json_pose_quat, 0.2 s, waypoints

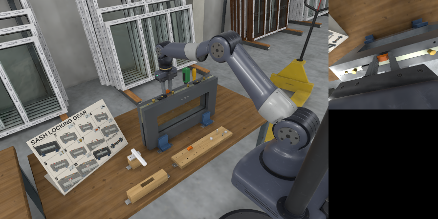R 681 78 1048, -1 0 -100, 1 -100 0, 31. Base. Camera -145 659 1629, 68 -46 -57, -59 -81 -6
{"arm": {"position": [0.681, 0.078, 1.048], "rotation": [0.001, 1.000, 0.005, -0.003], "gripper": 0.031}, "base": [0.000, 0.000, 0.000]}

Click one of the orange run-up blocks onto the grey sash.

{"arm": {"position": [0.681, 0.078, 1.041], "gripper": 0.001}}
